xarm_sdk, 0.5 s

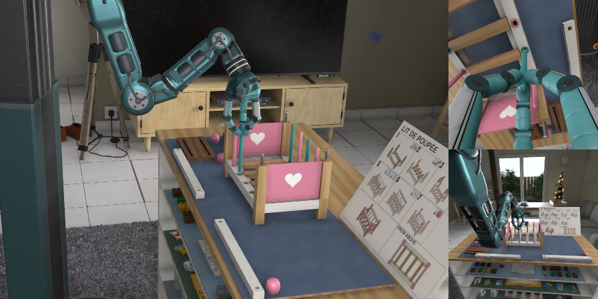R 455 16 194, 3 -2 -100, -84 54 -4, 5, tips 0 -11 152, 9 5 151, -9 5 151. Base. Camera 466 -1671 795, -3 93 -36, 100 5 4
arm.set_servo_cartesian([454.9, 16.5, 194.0, -177.9, -0.3, -122.5])
arm.set_gripper_position(29)
arm.move_thumb(0.0, -10.8, 152.1)
arm.move_index(9.3, 5.3, 151.2)
arm.move_middle(-9.4, 5.4, 151.1)
base.move(0.0, 0.0, 0.0)

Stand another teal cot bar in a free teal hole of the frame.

arm.set_servo_cartesian([455.1, 16.6, 185.6, -177.8, -0.3, -122.5])
arm.set_gripper_position(0)
arm.move_thumb(0.0, -2.1, 147.9)
arm.move_index(-1.1, -0.7, 145.2)
arm.move_middle(1.0, -0.6, 145.2)
base.move(-0.1, 0.0, 0.0)
